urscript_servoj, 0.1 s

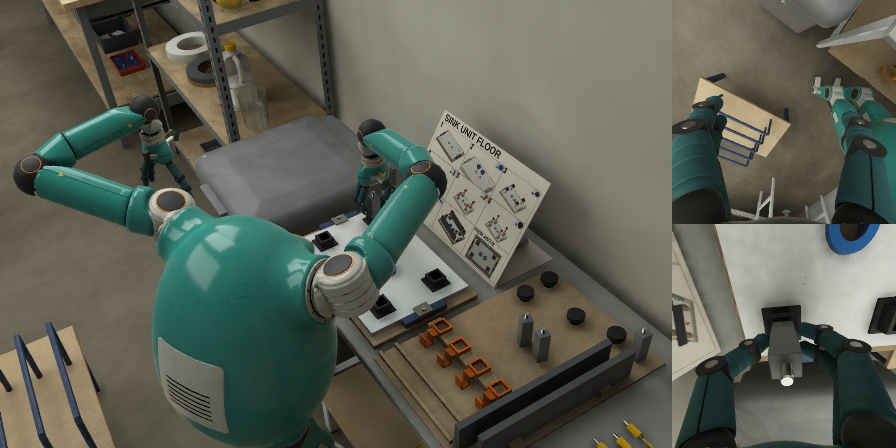R joints 105 28 -86 67 -77 82 90, 527 7 946, -3 2 -100, -87 50 4, 29, tips 0 -24 145, 12 22 147, -12 23 146. L joints 101 135 -78 131 -66 93 -71, 221 454 1076, 0 0 -100, 0 -100 0, 126, tips 0 75 145, 12 -74 147, -12 -74 147. Torso joints 471. Base. Camera -747 -826 2158, 61 47 -64, 54 -84 -9
servoj([1.8401, 0.4866, -1.4984, 1.1773, -1.3482, 1.4272, 1.5650]) # right
rq_move(196) # right
set_thumb([0.000, -0.024, 0.145]) # right
set_index([0.012, 0.022, 0.147]) # right
set_middle([-0.012, 0.023, 0.146]) # right
servoj([1.7586, 2.3576, -1.3649, 2.2944, -1.1516, 1.6309, -1.2356]) # left
rq_move(0) # left
set_thumb([0.000, 0.075, 0.145]) # left
set_index([0.012, -0.074, 0.147]) # left
set_middle([-0.012, -0.074, 0.147]) # left
set_torso([0.471])
set_base([0.000, 0.000, 0.0000])

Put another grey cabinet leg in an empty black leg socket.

rq_move(174) # right
set_thumb([0.000, -0.029, 0.145]) # right
set_index([0.012, 0.028, 0.147]) # right
set_middle([-0.012, 0.028, 0.146]) # right
set_base([0.000, 0.000, -0.0003])
